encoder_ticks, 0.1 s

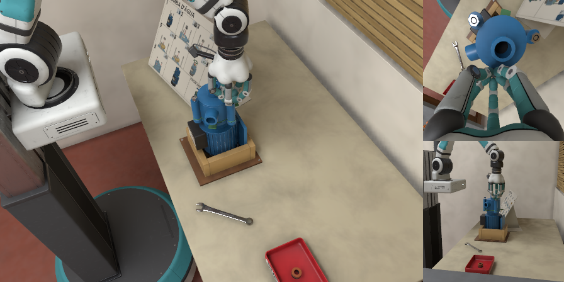R joints 20 18 118 3 46 -12, 477 -143 282, -3 6 -100, 98 -19 -4, 10, tips 0 -13 147, 12 -4 147, 7 11 146, -8 10 147, -12 -4 147. Torso joints 750. Base. Camera 230 -786 973, 17 60 -78, 93 -37 -8
2279,2254,3395,2085,2577,1917,10,0,-13,147,12,-4,147,7,11,146,-8,10,147,-12,-4,147,750,0,0,2048

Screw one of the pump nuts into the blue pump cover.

2281,2254,3395,2092,2579,1614,9,0,-12,146,11,-4,146,7,10,146,-8,10,146,-12,-4,146,750,0,0,2048
